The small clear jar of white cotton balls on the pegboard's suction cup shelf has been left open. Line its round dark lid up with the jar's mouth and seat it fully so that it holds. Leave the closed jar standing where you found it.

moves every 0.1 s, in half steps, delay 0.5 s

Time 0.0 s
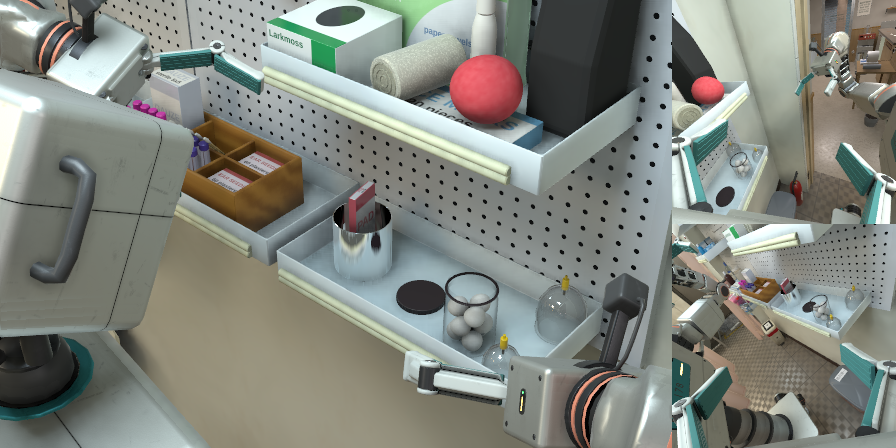C535 R531654412468551580594528520144e563691315 L468626468586532460450534420144e408669549

hold
L502502504500498500500
L507508507498494502494
L518518516496488504500
L529530525493480507494
L542546535491472511500
L552562544490466515494
L556572550488462521500
L556578550487462524494
L556580548489460525500
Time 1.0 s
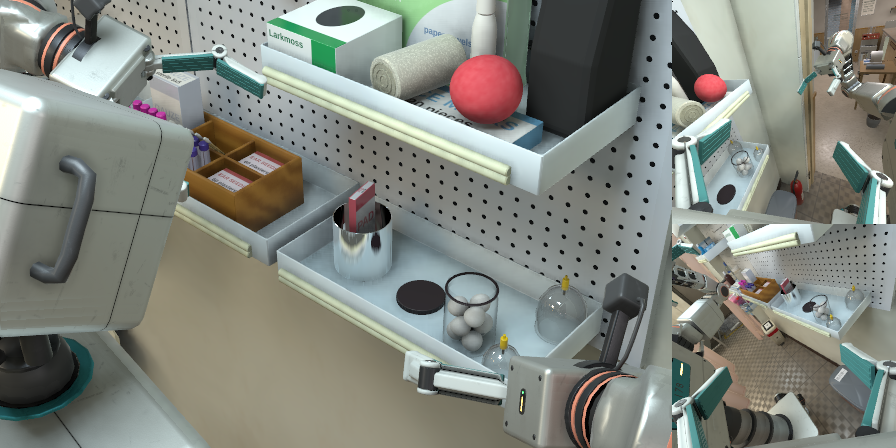C535 R531654412468551580594528520144e563691315 L470627470587533463453532418135e406670549

L554582546491460525493e510486499
L554584546491460525500e522486495
L554586546493460523493
L556592546492458519500
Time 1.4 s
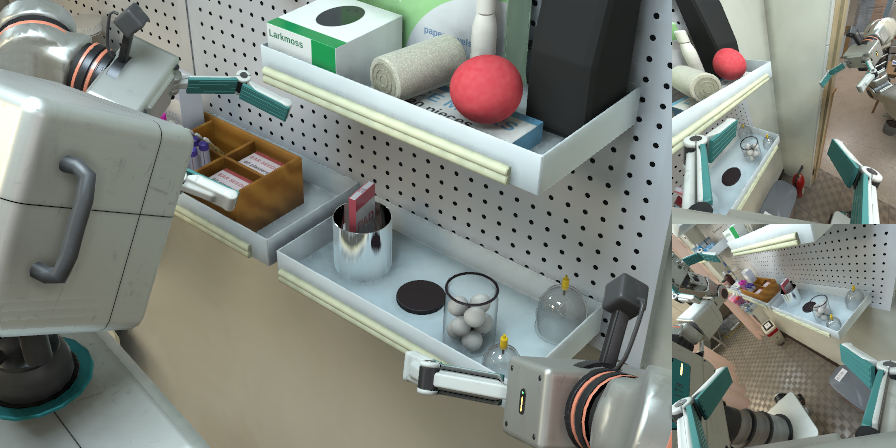C535 R531654412468551580594528520144e563691315 L479638477589539478467522408122e403671549

L556596548494456515493
L556600548495454511500
L556602548496454504492e524500495
L553598544496456500500e520492496
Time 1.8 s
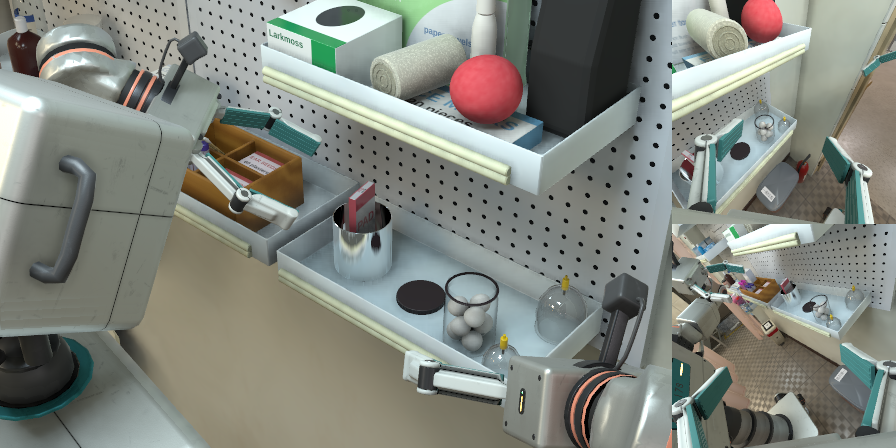C535 R531654411468551580594528520144e563691315 L488651485586551495486513402109e405669549

L545588539496462496500e510484497
L538576534497466494495e508464497
L534572530497468494500e502424496
L534572530495468495500e507392487
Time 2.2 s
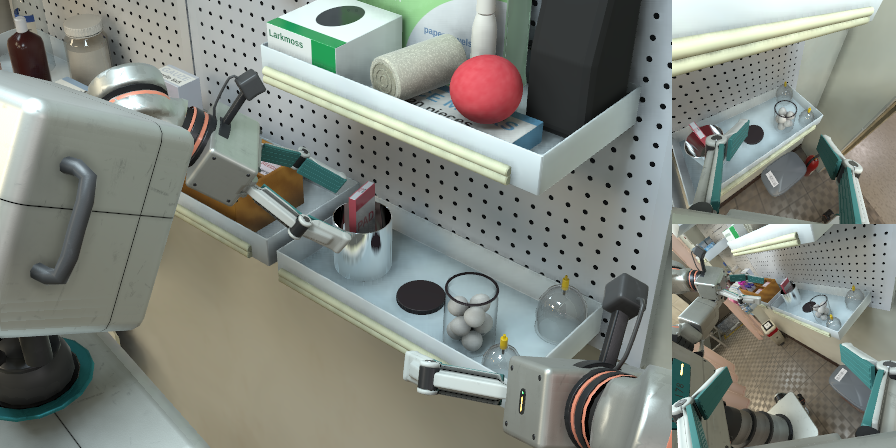C535 R531654412468551580594528520144e564691315 L498668493580559513510509401095e409670548

L532574533495468495500e513366476
L530578535494468497500e530368464
L527580537494468499500e545384456
L520568534494474501500e546420460
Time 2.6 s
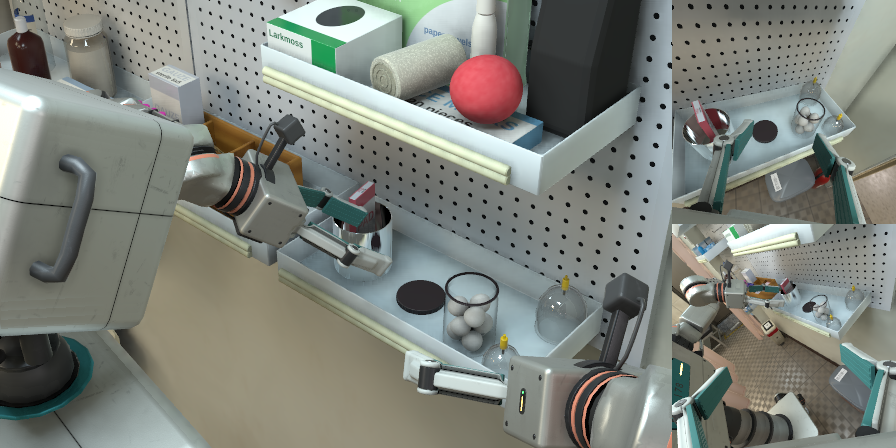C535 R531654412468551580594528520144e563691315 L506683499576558530532506406086e411665548

L513552525494480501500e537454472
L506530515496488502500
hold
hold
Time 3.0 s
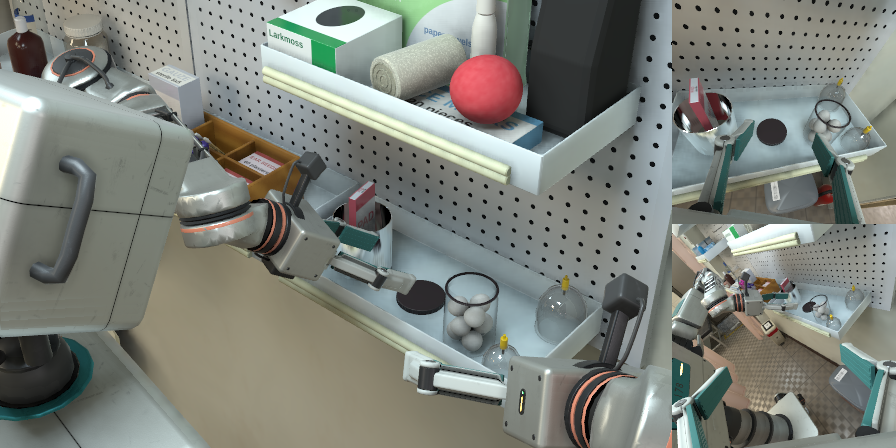C535 R531654412468551580594528520144e563691315 L511696505571557542549502413086e416644543

L500500500500500500500
hold
hold
L504502502
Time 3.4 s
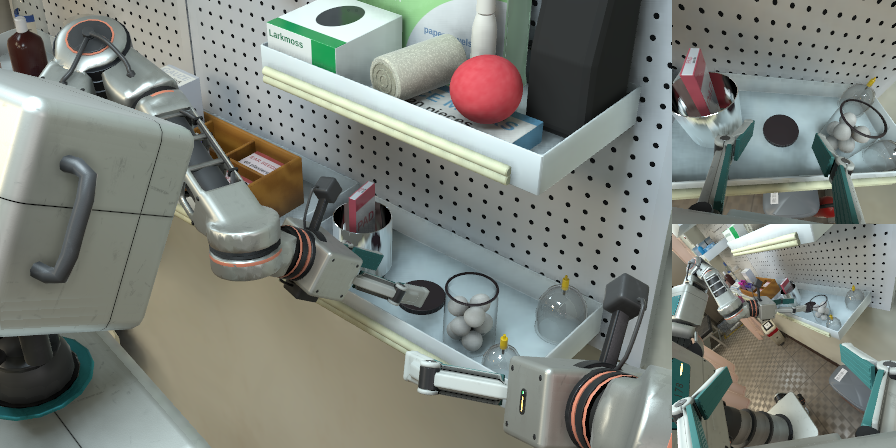C535 R531654412468551580594528520144e563691315 L514704509566558548559500419086e421638539

L509506505
L520514512e510502497
L526520517e513500494
L533530522e517494492
L533534524e519492490
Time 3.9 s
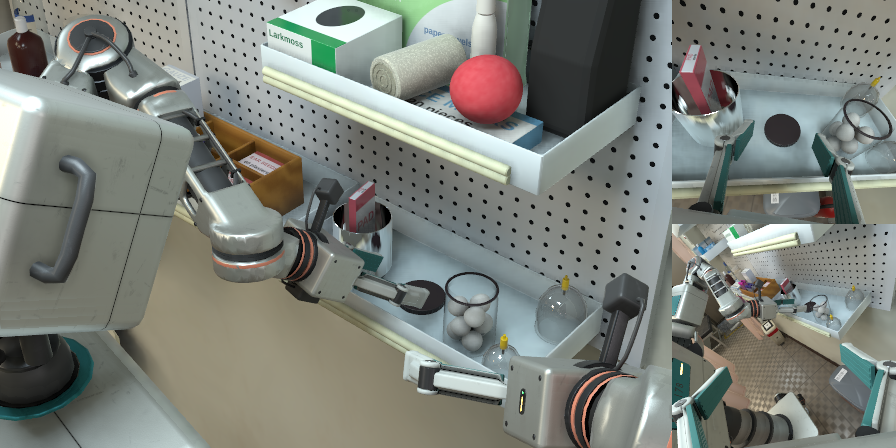C535 R531654412468551580594528520144e563691315 L514704509565559548559500419086e421638539

L529534521e519490488
L522528516e517490488
L513522511e513492490
L509516505e509492493
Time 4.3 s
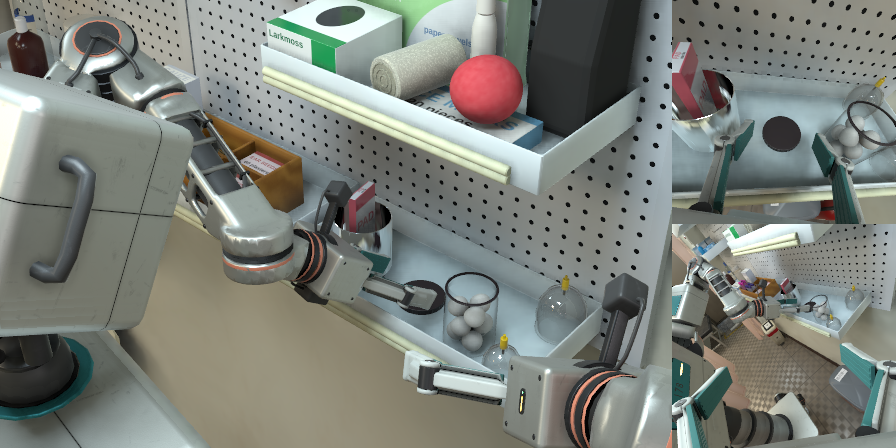C535 R531654412468551580594528520144e563691315 L518707511565559548559500419086e423638538

Le505494495
L502504502
hold
L500500500500500500471
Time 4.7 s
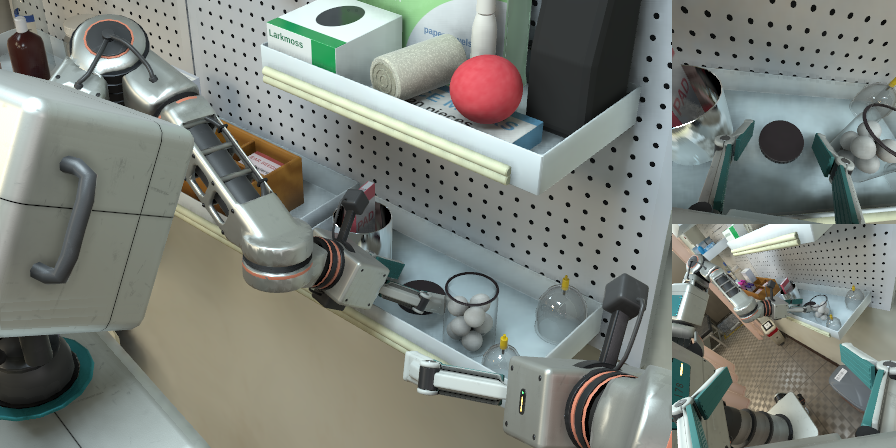C535 R531654412468551580594528520144e563691315 L522713514565558548559500419086e426637536

hold
hold
hold
hold
hold
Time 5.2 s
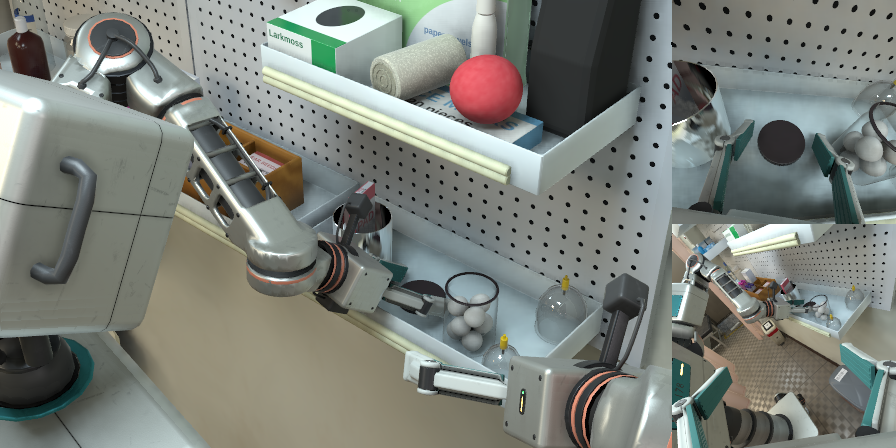C535 R531654412468551580594528520144e563691315 L523714515565558548559500419086e427636536

hold
hold
L498492500
L498478500
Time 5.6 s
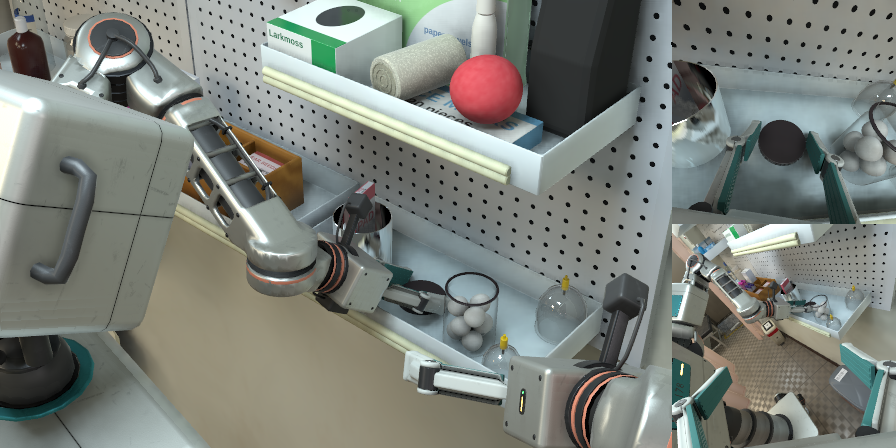C535 R531654412468551580594528520144e563691315 L522714515565558548559500419066e427636536

L491456495
L487434489
L480416482e464448488
L477402475e462438482
L485404459e479436472
L499414442
L519436425
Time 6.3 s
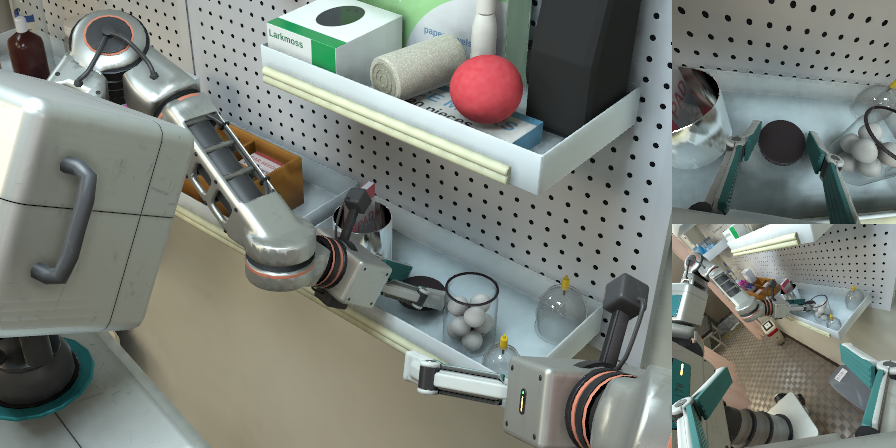C535 R531654412468551580594528520144e563691315 L522709514566558548559500419066e424633535

L534458415
L542478414
L541490423
L533496440
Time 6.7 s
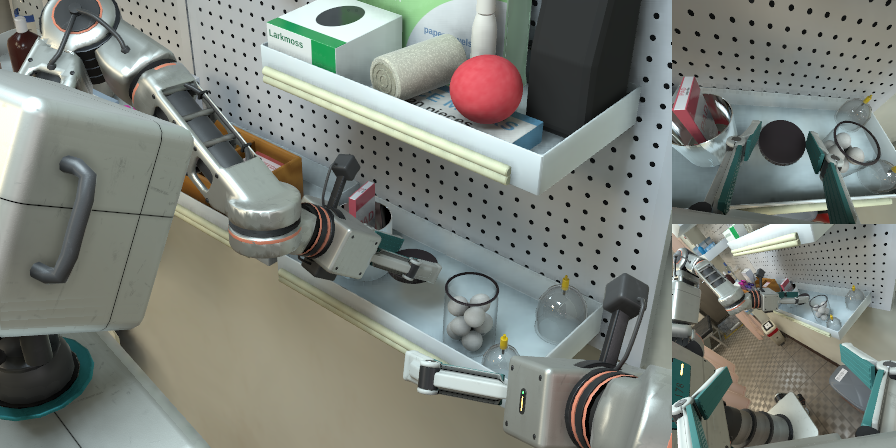C535 R531654412468551580594528520144e563691315 L518694509566558548559500419066e420623531

L523500459
L514500478
hold
hold
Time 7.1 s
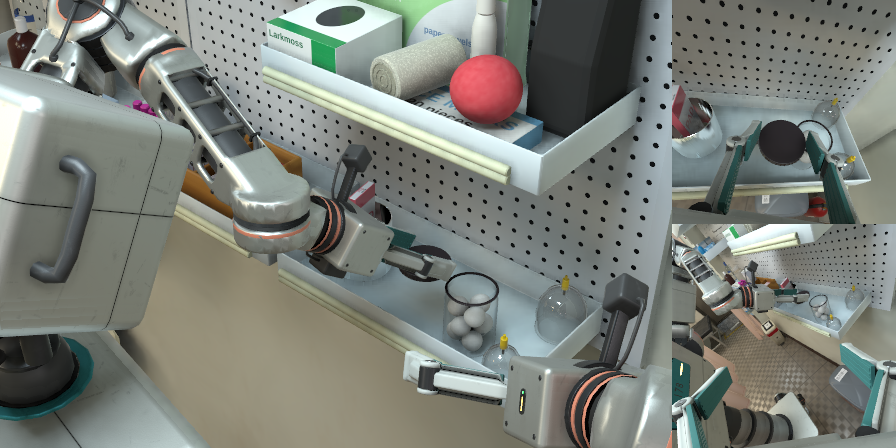C535 R531654412468551580594528520144e563691315 L524686496565559548559500419066e431617522

hold
L504500504
L511502505
L521506510e508504497
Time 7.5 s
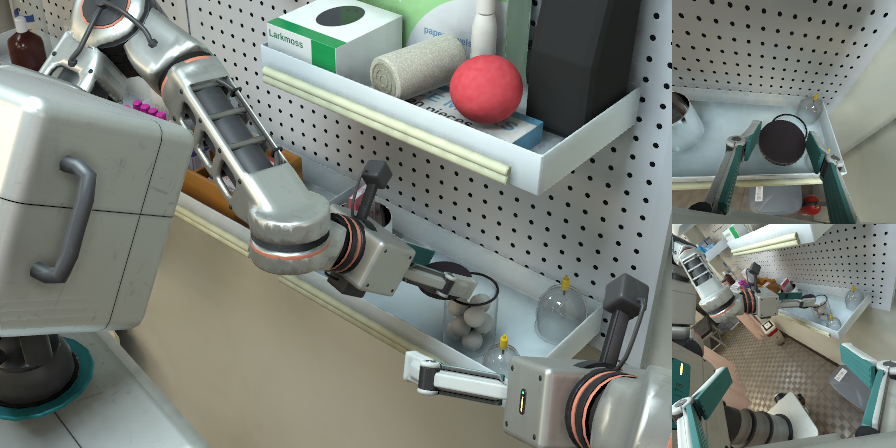C535 R531654411468551580594528520144e563691315 L528686489565559548559500419066e436617518

L530508513
L536510516
L536508516
L530508513
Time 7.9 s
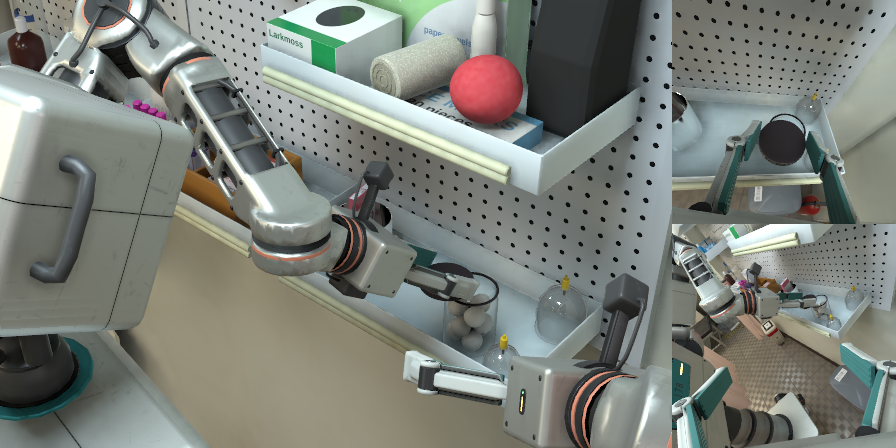C535 R531654411468551580594528520144e563691315 L528686489565558548559500419066e436617518

L519506510
L511504505
L504504502
L502506500
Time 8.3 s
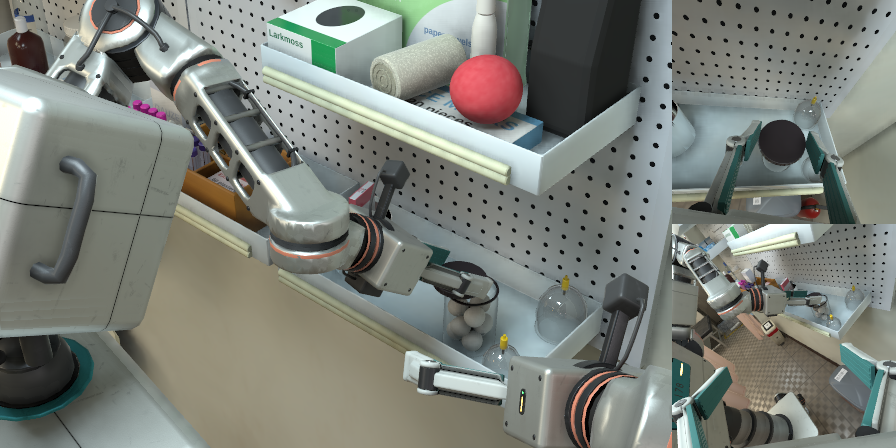C535 R531654412468551580594528520144e563691315 L534688491565559548559500419066e438619518

L500506500
L500508500
L500508500
L500512500
